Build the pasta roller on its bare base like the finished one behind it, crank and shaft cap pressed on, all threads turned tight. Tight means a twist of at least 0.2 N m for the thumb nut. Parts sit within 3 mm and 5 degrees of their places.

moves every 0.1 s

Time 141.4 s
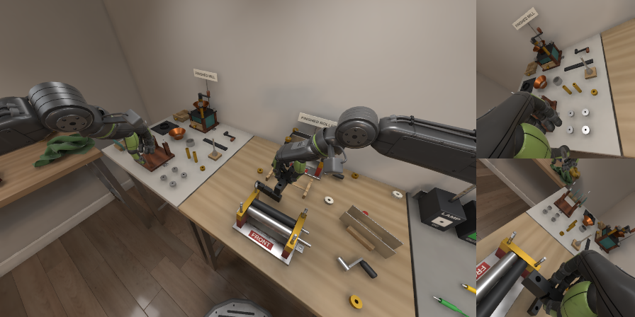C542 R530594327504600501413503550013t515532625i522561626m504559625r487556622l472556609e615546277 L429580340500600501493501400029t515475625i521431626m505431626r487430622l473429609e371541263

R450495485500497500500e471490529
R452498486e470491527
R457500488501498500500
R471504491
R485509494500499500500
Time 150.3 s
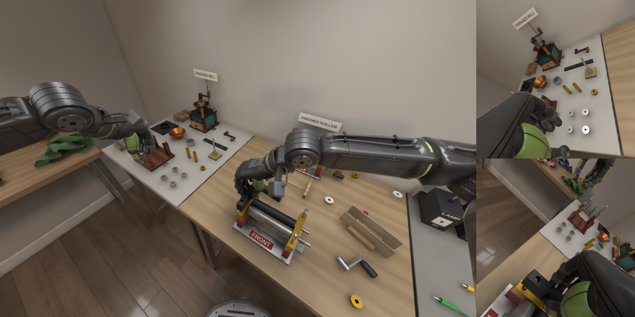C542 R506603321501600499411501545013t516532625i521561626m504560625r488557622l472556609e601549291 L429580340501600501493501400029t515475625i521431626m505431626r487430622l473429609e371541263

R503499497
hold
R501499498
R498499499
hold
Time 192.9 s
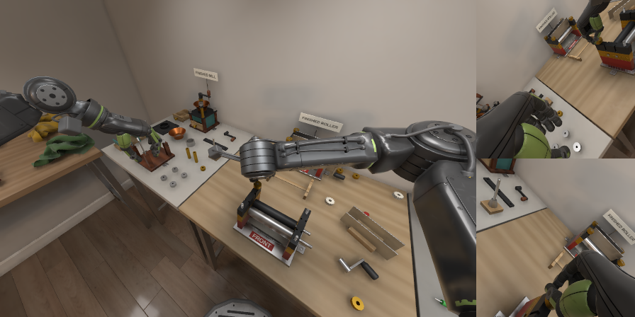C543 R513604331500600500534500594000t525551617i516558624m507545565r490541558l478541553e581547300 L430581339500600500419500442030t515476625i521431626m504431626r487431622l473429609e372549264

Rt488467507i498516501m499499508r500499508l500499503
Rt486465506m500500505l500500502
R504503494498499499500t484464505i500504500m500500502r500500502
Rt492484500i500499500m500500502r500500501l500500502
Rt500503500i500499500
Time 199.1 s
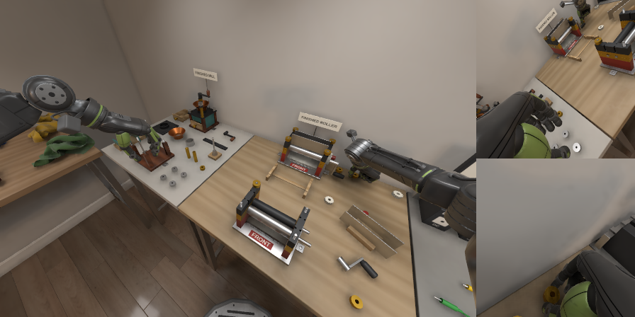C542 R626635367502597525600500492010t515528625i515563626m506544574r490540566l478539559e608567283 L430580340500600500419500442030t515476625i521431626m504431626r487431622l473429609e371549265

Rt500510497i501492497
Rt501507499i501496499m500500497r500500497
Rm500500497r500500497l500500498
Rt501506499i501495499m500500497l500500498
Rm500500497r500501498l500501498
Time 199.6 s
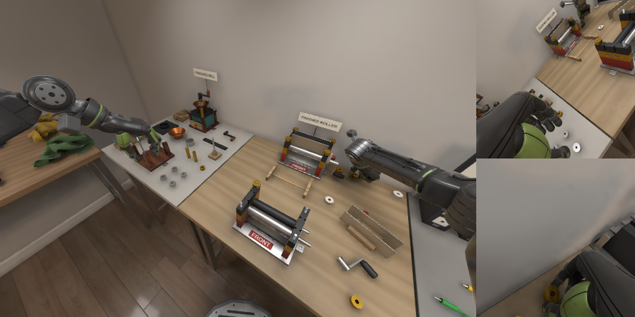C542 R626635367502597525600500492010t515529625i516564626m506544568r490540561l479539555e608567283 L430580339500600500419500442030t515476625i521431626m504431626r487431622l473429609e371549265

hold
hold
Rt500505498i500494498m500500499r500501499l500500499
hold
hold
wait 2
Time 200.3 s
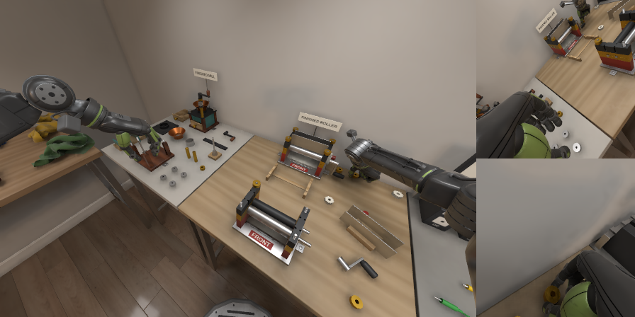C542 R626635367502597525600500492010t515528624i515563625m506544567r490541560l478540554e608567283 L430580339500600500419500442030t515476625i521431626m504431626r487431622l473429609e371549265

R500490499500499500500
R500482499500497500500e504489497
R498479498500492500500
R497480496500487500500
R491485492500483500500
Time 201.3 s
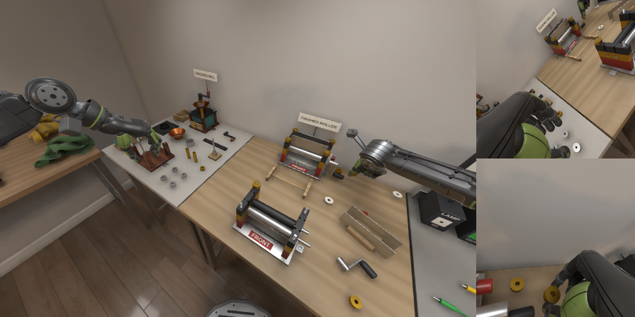C542 R615624360490597523592500538010t515528624i515563625m506544567r490541560l478540554e621560268 L430581340500600500419500442030t515476625i521431626m504431626r487431622l473429609e371549265

R480493486500482500500e510493483
R480492486500482500500
R481492486500482501500
R481493486500481501500
R481493486500481500500
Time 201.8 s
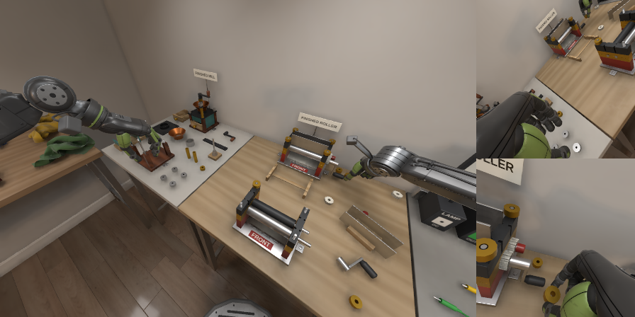C542 R604620352482597518573501568010t515528624i515563625m506544567r490541560l478540554e626558258 L430580340500600500419500442030t515476625i521431626m504431626r487431622l473429609e371549265

R481492486500482500500
R480492486500482501500
R480493487500482501500
R481493487500483500500
R483493488500484500500
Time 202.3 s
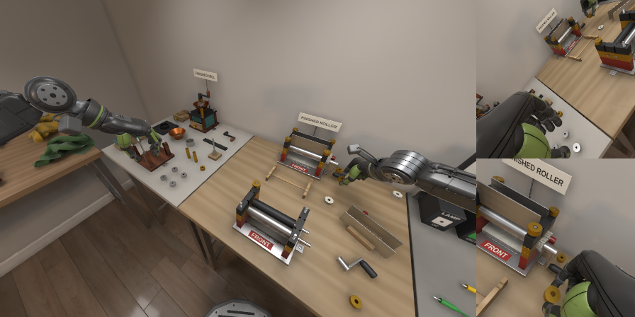C542 R593617345477597511546501589010t515528624i515563625m506544567r490541560l478540554e629557251 L430580340500600500419500442030t515476625i521431626m504431626r487431622l473429609e371549266

R487495490500487500500
R491496493500491500500
R495497496
R498498498500499501500
R500499499
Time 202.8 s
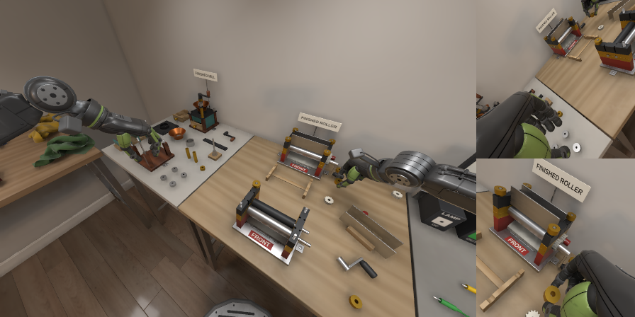C542 R588615342476597507533501594010t515528624i515563625m506544567r490541560l478540554e630556249 L430580340500600500419500442030t515476625i521431626m504431626r487431622l473429609e371549266

hold
hold
hold
B496502500
B487507500
Rt501506499 B478512500
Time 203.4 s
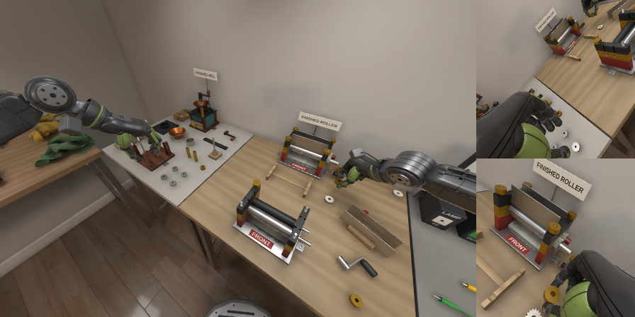C543 R588616341475597507533502594010t515528624i515563625m506544567r490541560l478540554e629556247 L430580339500600500419500442030t515476625i521431626m504431626r487431622l473429609e370549264

B477512499
B486507499
hold
hold
hold
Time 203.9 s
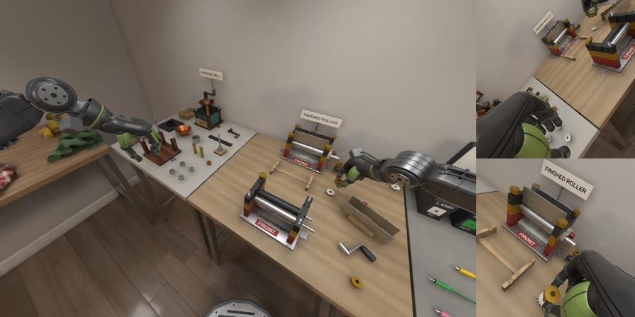C542 R589615343476597508533501594010t516528624i515563625m506544567r490541560l478540554e630557250 L430580341501600501419501442030t515476625i521431626m504431626r487431622l473429609e372549267

R501501501500500500500
hold
hold
hold
hold
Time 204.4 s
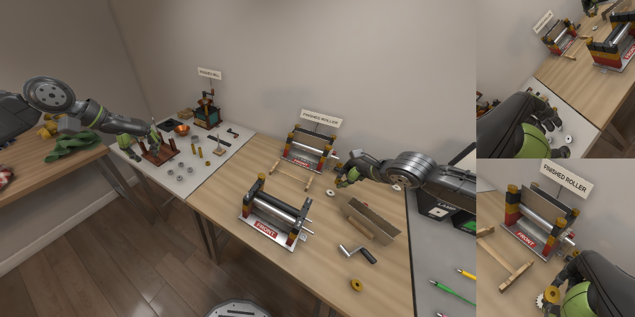C542 R588615342476597508533501594010t516528624i515563625m506544567r490541560l478540554e630557249 L430580340500600501419501442030t515476625i521431626m504431626r487431622l473429609e371549266

hold
R497497498500496500500
R492493493500492500500
R488489490501488500500 L499498497
R485487489501484500500
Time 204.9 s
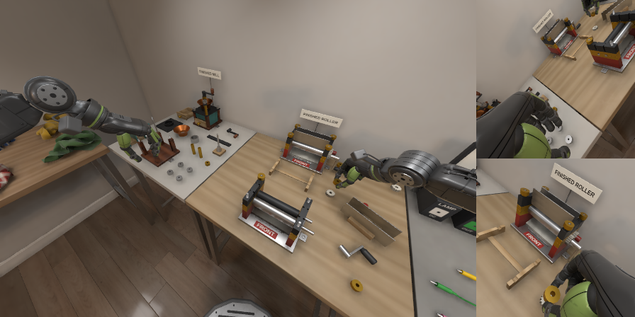C542 R585613340475597505522501597010t516528624i515563625m506544567r490541560l478540554e630556247 L430580340500600500419500442030t515476625i521431626m504431626r487431622l473429609e371549265

R483487488500483500500
R482487488500482500500
R482487489500482500500
R483487489500482501500
R482487488500482501500
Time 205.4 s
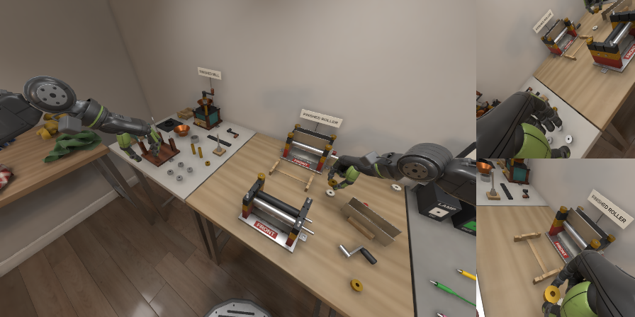C542 R576607334474597497489501599010t516528624i515563625m506544567r490541560l478540554e630555246 L430580340500600500419500442030t515476625i521431626m504431626r487431622l473429609e371549265

R482487487500482500500t501507499
R482487487500482500500t501506499i501495499
R483488488500482500500
R483489489500482500500t500506499
R482489489500482500500
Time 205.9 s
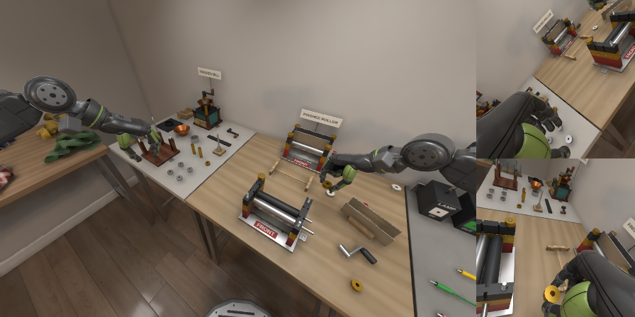C542 R566600327477597488456500590010t516529624i515564626m506544567r490541560l478540554e630554248 L430580340500600500419500442030t515476625i521431626m504431626r487431622l473429609e371549266

R482491488500482500500e497496509
R482492488500483500500e497496510
R483494487499483500500e496498512
R482496487499482500500e495499514
R483497489500483501500e495498513
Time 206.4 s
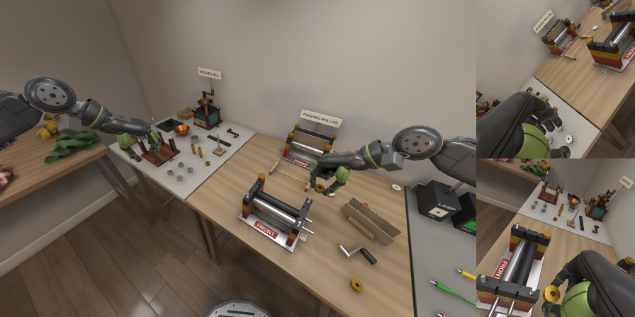C542 R556597321482596481428501570010t516529625i515564626m506544567r490541560l478540554e628553254 L430580340500600500419500442030t515476625i521431626m504431626r487431622l473429609e371549266

R485498490500485501500e495501513
R490503492500489500500e497501508
R495508495500494500500e499503504
R498506497
hold
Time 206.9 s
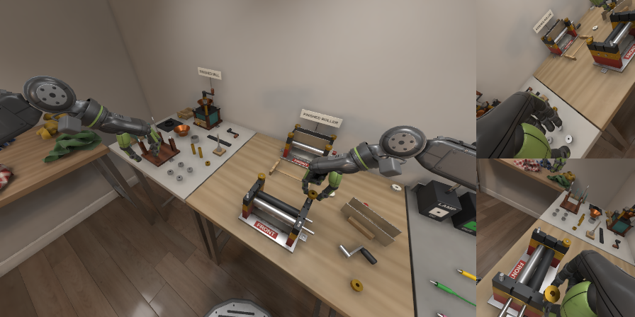C542 R551599317485596478417500556010t516529625i515564626m506544567r490541560l478540554e627554257 L430580340500600500419500442030t515476625i521431626m504431626r487431622l473429609e371549265

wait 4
R501499499
hold
hold
hold
R500500499
R500502499
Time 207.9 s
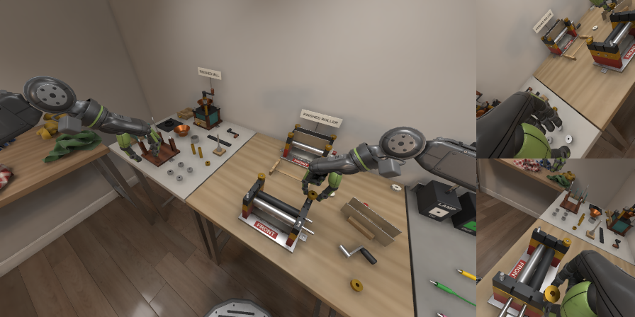C542 R551599317485596478418500557010t516529625i515564626m506544567r490541560l478540554e627554257 L430580340500600500419500442030t515476625i521431626m504431626r487431622l473429609e371549265

R500504499500499499500
R500505499
R500505499500500500500
R500504499
R500497499
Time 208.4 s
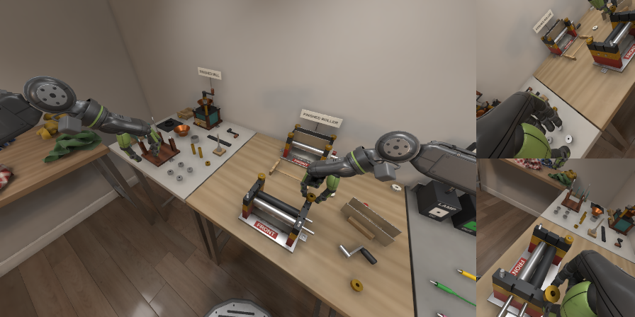C542 R551602317486596478417501556010t516529625i515564626m506544567r490541560l478540554e627555258 L430580340500600500419500442030t515476625i521431626m504431626r487431622l473429609e371549265

hold
hold
hold
hold
hold
R501496500
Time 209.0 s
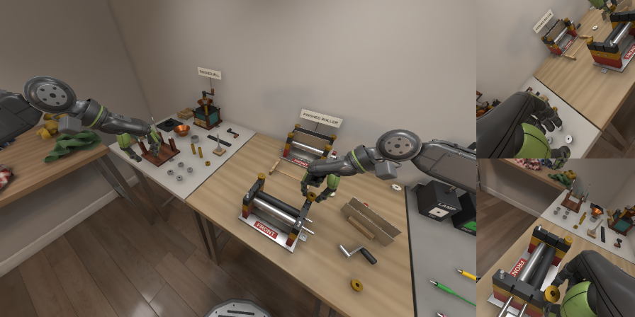C542 R551601317486596478417501556010t516529625i515564626m506544567r490541560l478540554e626554258 L430580340500600500419500442030t515476625i521431626m504431626r487431622l473429609e371549265

R501493500
R501494500
hold
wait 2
R500500498
R499501497500500499500
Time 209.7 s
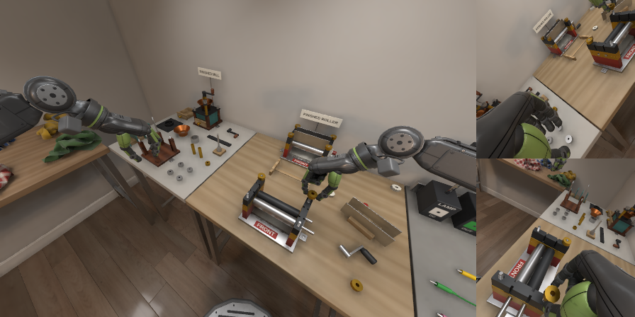C542 R552600318486596478417501556010t516529625i515564626m506544567r490541560l478540554e626554258 L430580340500600500419500442030t515476625i521431626m504431626r487431622l473429609e371549265

R498502497
R499503498
R500504498
R501505499
R501505499
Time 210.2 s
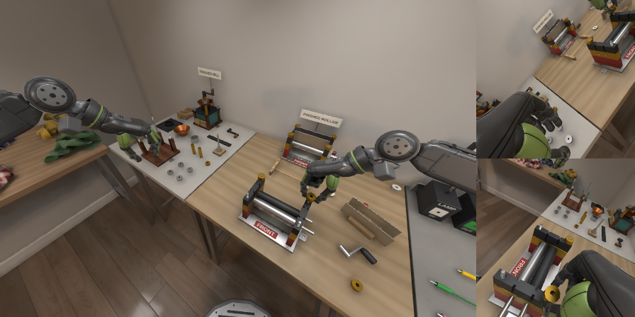C542 R551602317487597478417502556010t516529625i515564626m506544567r490541560l478540554e626555258 L430580340500600500419500442030t515476625i521431626m504431626r487431622l473429609e371549265

R500505499
R500503499
R500501499
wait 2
Rt500503499i500497499
Rt500499500i500499500
Rt500498500i500502500
Rt500496500i500504500
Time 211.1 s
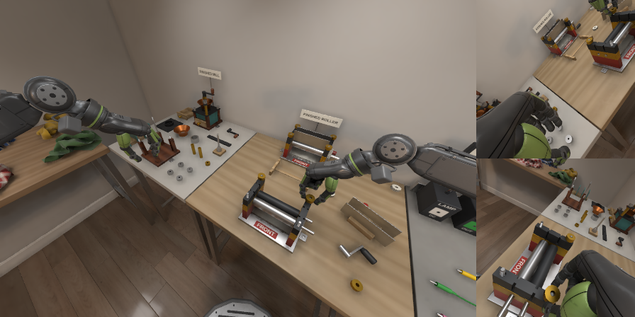C542 R551604317487597478417502556011t516528625i515565626m506544567r490541560l478540554e626555258 L430580340500600500419500442030t515476625i521431626m504431626r487431622l473429609e371549265

Rt500493500i500508500m500500502r500500502l500500501
Rt500495500i500506500m500499503r500499503l500499502
Ri500503500m500500505r500499505l501498503
Rm500500505r500499503l501499503
hold
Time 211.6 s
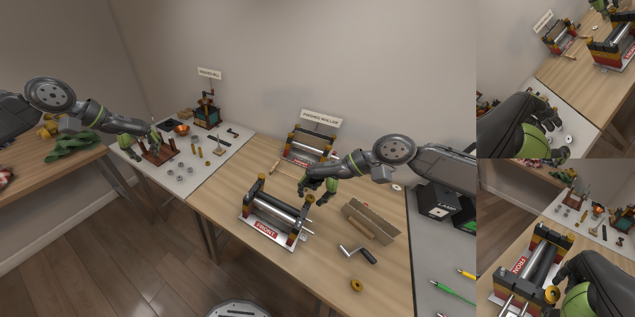C542 R551604317487597478417502556021t515522625i515572626m507544572r490540564l479538557e626555258 L430580340500600500419500442030t515476625i521431626m504431626r487431622l473429609e371549265

Rr500500502
R500498499502500499500m500500501l500500501
R500498498506500497500l500500501
R500498497509500494500l500500501
R499497496512500493500
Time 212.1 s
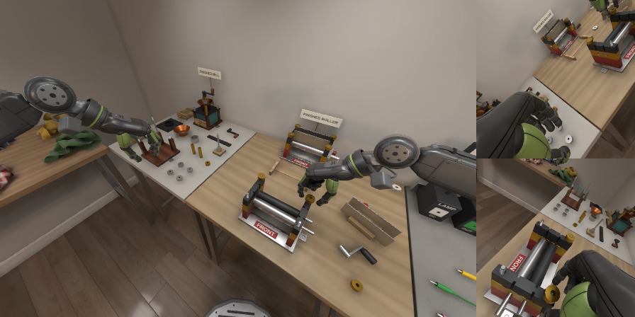C542 R551604317492599485417501556021t515522625i515572626m507543574r490540566l479539559e627554257 L430580340500600500419500442030t515476625i521431626m504431626r487431622l473429609e371549265

R499497496512500493500l500500501
R500498497509500494500
R500499498506500497500
R500499499
hold
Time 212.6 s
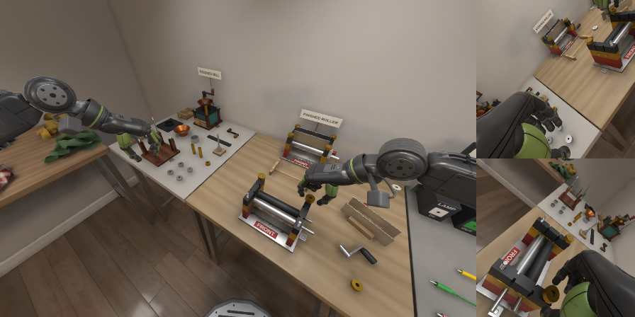C542 R551603317500600500417500556021t515522625i515572626m507543574r490540566l479539560e628554254 L430580340500600500419500442030t515476625i521431626m504431626r487431622l473429609e371549266

hold
Rt500495500i500505500
Rt500493500i500507500
hold
hold
Rt500498500
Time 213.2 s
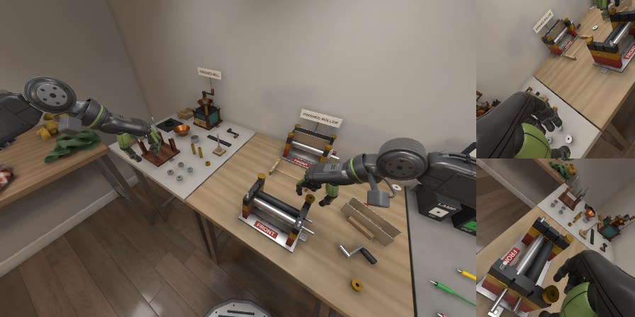C542 R551603317500600500417500556031t515515625i515579626m507544574r490540566l479539560e628554254 L430580340500600500419500442030t515476625i521431626m504431626r487431622l473429609e371549266

hold
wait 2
R503500498
R516500496500500499500
R528500493
R523500490
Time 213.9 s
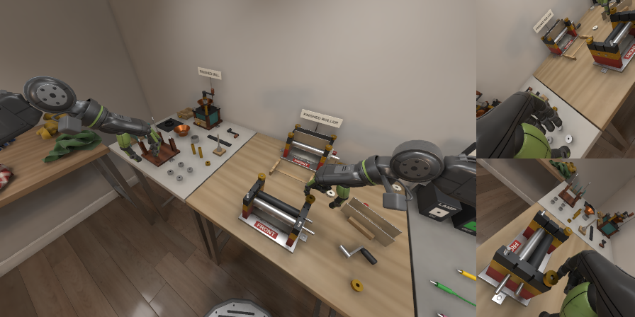C542 R558603316500600500417500556034t515514625i515583626m507544574r490540566l479539560e630554248 L430580340500600500419500442030t515476625i521431626m504431626r487431622l473429609e371549265

R512500486
R502500483i501492500
R495500482i503490500
R488500482i504488500
R482500483i504488500
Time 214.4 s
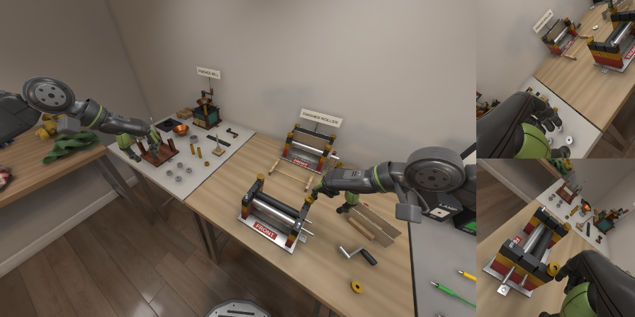C543 R559603310500600501419500559030t515514625i514574625m507543574r490540566l479539560e630555241 L429580339500600500419500442030t515476625i521431626m504431626r487431622l473429609e369549264

R477501487i504492500
R481501500i503504501
R488501511i501507501
R496501515i500507500e496495513
R504500514i499508501e498496508
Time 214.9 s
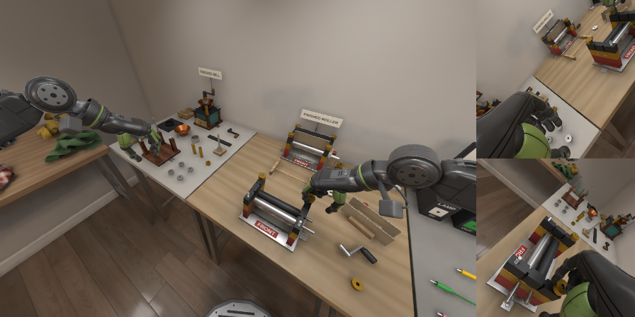C542 R554603313500600499417501556031t515514625i519576625m507544574r490540566l479539560e630554249 L430580340500600500419500442030t515476625i521431626m504431626r487431622l473429609e371549266

R511499513i498508500
R514500508i498502500
R514500501i498498500
R513499495i498496500
R510498490i498495500
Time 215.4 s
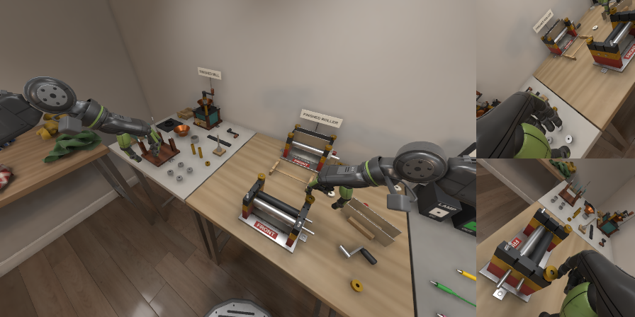C542 R560604315500600500417500556035t515514625i514585625m507544574r490540566l479539560e630554247 L430580340500600500419500442030t515476625i521431626m504431626r487431622l473429609e371549265

R505499487i499493500
R500499485i501492500
R494499484i502491500
R488500483i503492500
R484500487i502499500
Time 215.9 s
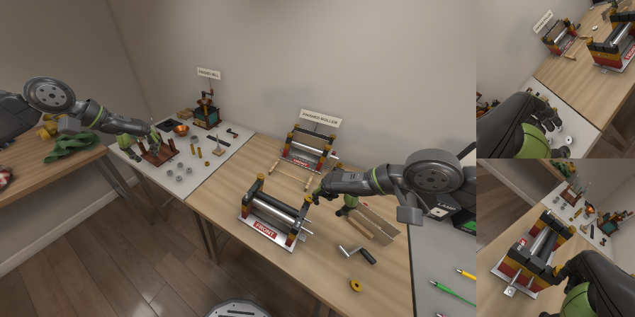C542 R559603309500600500418500557029t515514625i515572625m507543574r490540566l479539560e631554242 L429580339500600500419500442030t515476625i521431626m504431626r487431622l473429609e370549265

R483500496i501504500
R485500505i501506500
R490500510i500508501
R497500513i499510501
R502500514i498511501
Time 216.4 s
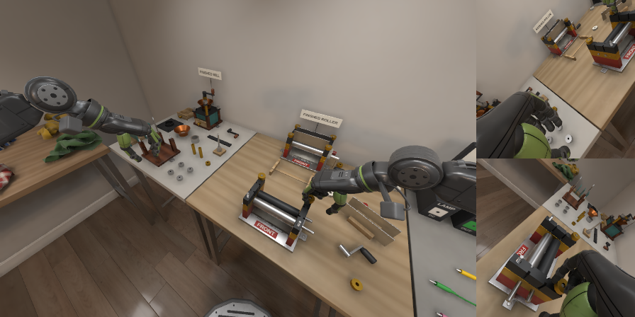C542 R554604312500600499417501556031t515514625i518577625m507544574r490540566l479539560e630554249 L430580340500600500419501442030t515476625i521431626m504431626r487431622l473429609e371549266

R508499515i498510500
R512499511i498503500
R513500504i498499500
R513499498i498498500
R510498492i499496500
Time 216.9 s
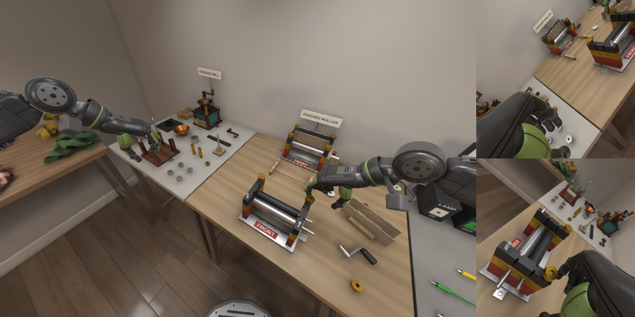C542 R560604315500600500417501556035t515514625i514585625m507544574r490540566l479539560e630555247 L430580340500600500419500442030t515476625i521431626m504431626r487431622l473429609e371549265

R506499488i500496500
R501500486i501493500
R496499485i502492500
R490499484i502493500
R484500486i502498500
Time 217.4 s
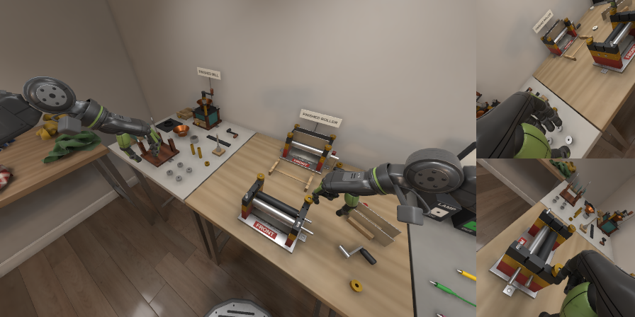C542 R559604309500600500418500557029t515514625i514573625m507543574r490540566l479539560e630555242 L429580339500600500419500442030t515476625i521431626m504431626r487431622l473429609e370549265

R483500494
R484500502i501506501
R488500509i501508501
R494500513i500510501e496496514
R500500515i499510501
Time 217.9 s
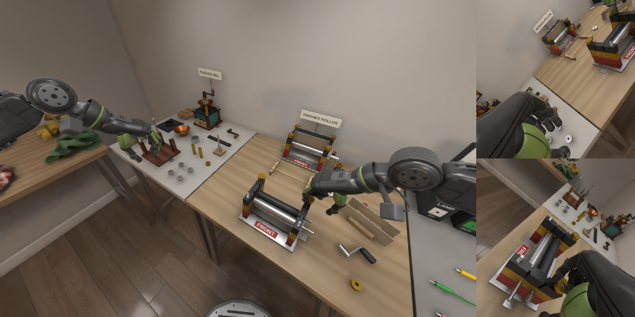C542 R554604312500600499417501556031t515514625i518578626m507544574r490540566l479539560e630555249 L430581340500600500419501442030t515476625i521431626m504431626r487431622l473429609e371550266

R506499515i498509500
R511500511i498503500
R513500505i498499500
R512499498i498498500
R511499493i499496500
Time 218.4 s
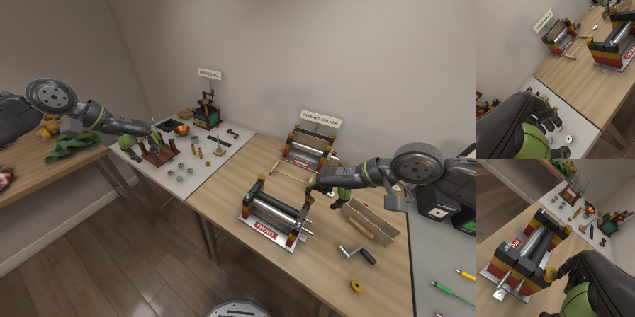C542 R559605315500600500417500556035t515514625i514585626m507544574r490540566l479539560e630555248 L430581340500600500419500442030t515476625i521431626m504431626r487431622l473429609e371549265

R507499489i500496500
R503499487i501493500
R498499485i502492500
R492500483i503491500
R485500484i503494500
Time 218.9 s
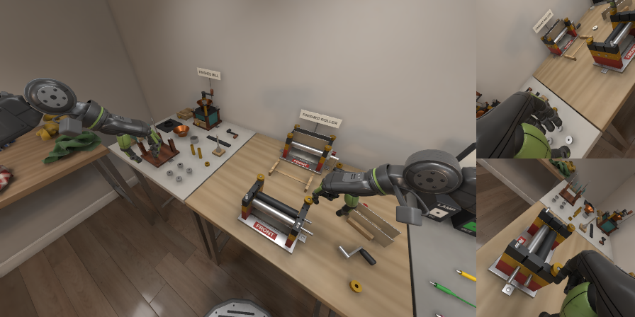C542 R560604309500600500418500557029t515514625i514573625m507543574r490540566l479539560e630555241 L429581339500600500419500442030t515476625i521431626m504431626r487431622l473429609e370549265

R482500491i502501500
R483500501i501504500
R487500508i501506500
R493500512i500507501
R499500513i499509501
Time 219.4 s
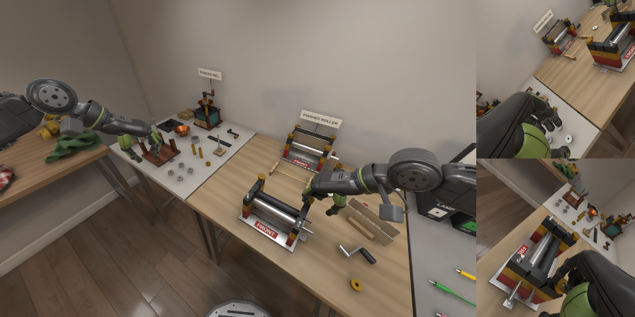C542 R554605312500600499417501556030t515514625i518576625m507544574r490540566l479539560e630555248 L430581340500600500419500442030t515476625i521431626m504431626r487431622l473429609e371549266

R505499514i498509501
R510499512
R513499507i498499500
R513499500i498498500
R512499494i499496499
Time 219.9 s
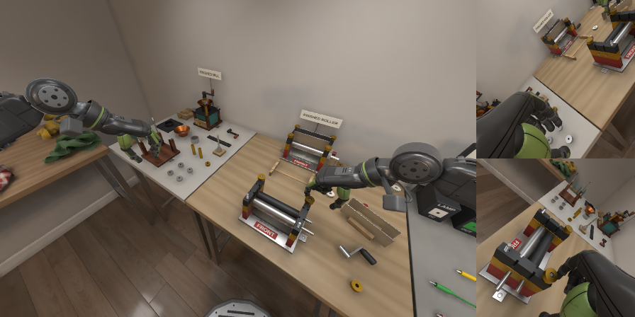C542 R559605315500600499417501556035t515514625i514584626m507544574r490540566l479539560e630555248 L430581340500600500419500442030t515476625i521431626m504431626r487431622l473429609e371549265

R509499490i500495499
R504499487
R499499485i502492500
R493499484i503493500
R487500485i503495501
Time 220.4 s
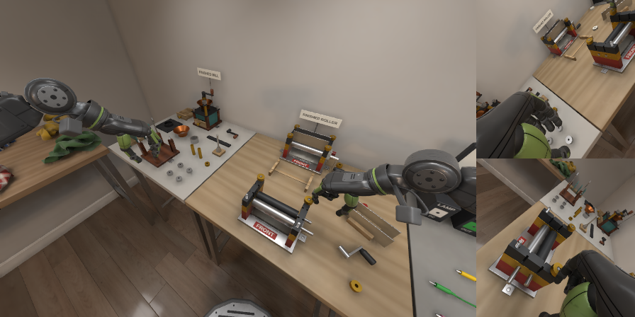C542 R560605310500600500418500557029t515514625i514573624m507543574r490540566l479539560e631556242 L429581339500600500419500442030t515476625i521431626m504431626r487431622l473429609e370549265

R484500491i502501501
R483500499i501504501
R487500506i500507501
R491500510i500508501e496496515 Le500500499
R497499513i499509501
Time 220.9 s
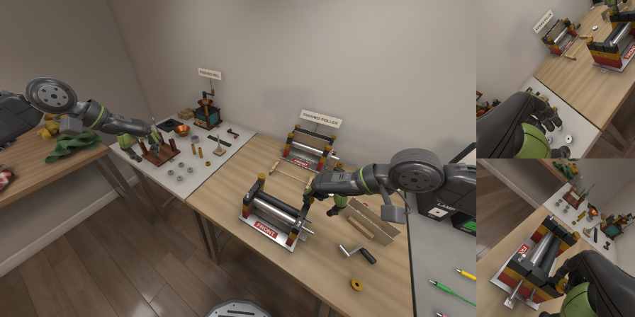C542 R554604311500600499417501556030t515514625i518575626m507544574r490540566l479539560e630554248 L430580340500600500419501442030t515476625i521431626m504431626r487431622l473429609e371549266

R502499514i498509500
R504499510i498506500
Ri498501499
Ri498498499
Ri499496500
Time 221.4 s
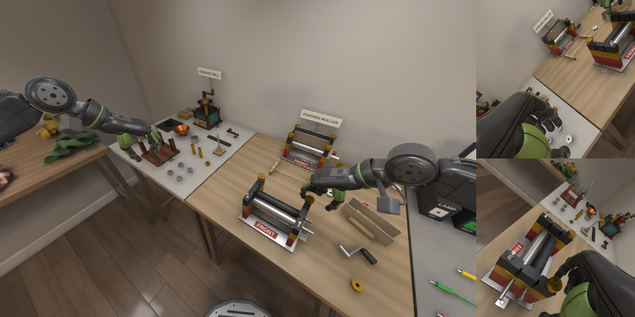C542 R555604314500600499417501556035t515514625i515584625m507544574r490540566l479539560e629554250 L430580340500600500419500442030t515476625i521431626m504431626r487431622l473429609e371549265

hold
Ri501495500
R501499500i501494500
R504499500
R506499500i500494500
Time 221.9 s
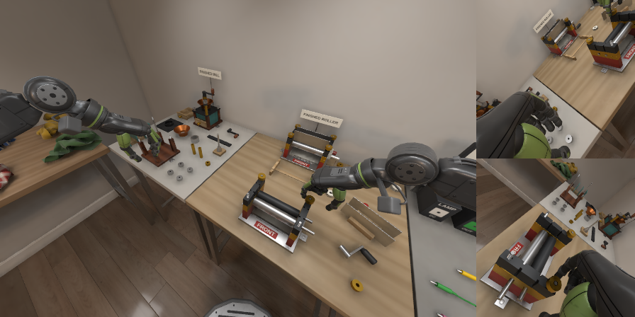C542 R555604315500600499417501556034t515514625i515583626m507544574r490540566l479539560e630554250 L430580340500600500419500442030t515476625i521431626m504431626r487431622l473429609e371549265

R507500500i500493500
R508500500i500492499
R508500500i501490499
R508500499i501489499
R508499497i501489499
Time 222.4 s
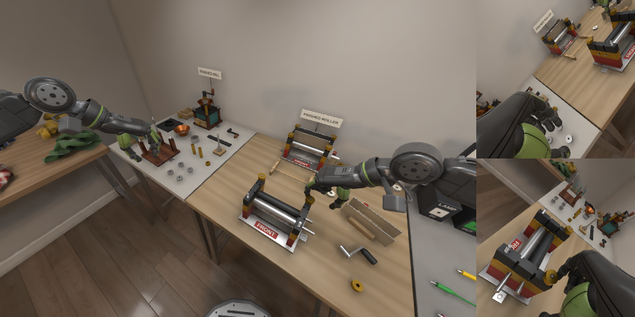C542 R558604315500600500417500556034t515514625i514582625m507544574r490540566l479539560e630554248 L430580340500600500419500442030t515476625i521431626m504431626r487431622l473429609e371549265

R507499494i501489499
R505499492i502490499
R502499491
R500499491
R498500491i502498501
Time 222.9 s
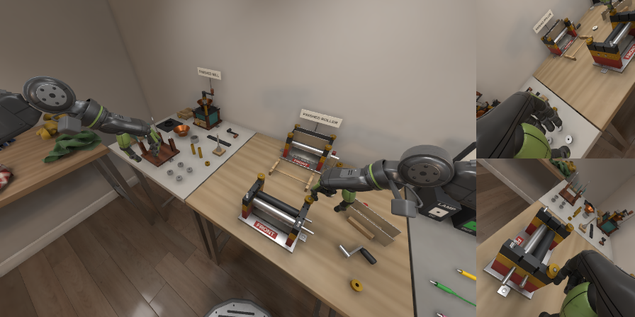C542 R560604313500600500418500557029t515514625i515572624m507543574r490540566l479539560e630554245 L430580340500600500419500442030t515476625i521431626m504431626r487431622l473429609e370549265

R496500491i502501501
R495500492i502503502
R495500493i501506501
R494500494i501509501
R493500495i500511501
